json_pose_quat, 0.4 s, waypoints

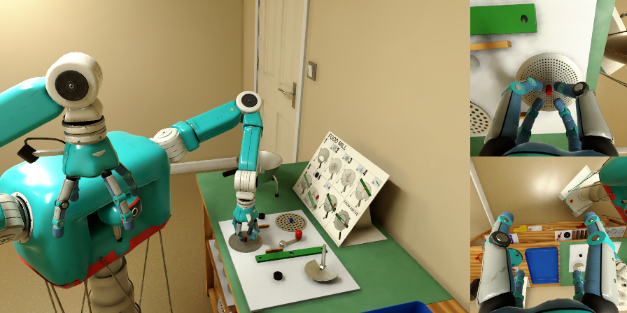R 411 -236 496, 0 0 -100, 0 100 0, 126, tips 0 -73 123, 72 0 123, 0 72 123, -72 0 123. L 310 352 39, 0 0 -100, 0 -100 0, 27, tips 0 19 123, 21 0 123, 0 -21 123, -21 0 123. Base. Camera 892 -527 830, -53 74 -42, 82 58 0
{"right": {"position": [0.411, -0.236, 0.496], "rotation": [0.000, 0.000, -1.000, 0.000], "gripper": 0.126, "thumb": [0.000, -0.073, 0.123], "index": [0.072, 0.000, 0.123], "middle": [0.000, 0.072, 0.123], "ring": [-0.072, 0.000, 0.123]}, "left": {"position": [0.310, 0.352, 0.039], "rotation": [0.001, -1.000, -0.001, -0.001], "gripper": 0.027, "thumb": [0.000, 0.019, 0.123], "index": [0.021, 0.000, 0.123], "middle": [0.000, -0.021, 0.123], "ring": [-0.021, 0.000, 0.123]}, "base": [0.000, 0.000, 0.000]}

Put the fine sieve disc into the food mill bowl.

{"right": {"position": [0.412, -0.236, 0.496]}, "left": {"position": [0.310, 0.352, 0.027], "gripper": 0.013, "thumb": [0.000, 0.011, 0.123], "index": [0.014, 0.000, 0.123], "middle": [0.000, -0.014, 0.123], "ring": [-0.014, 0.000, 0.123]}}
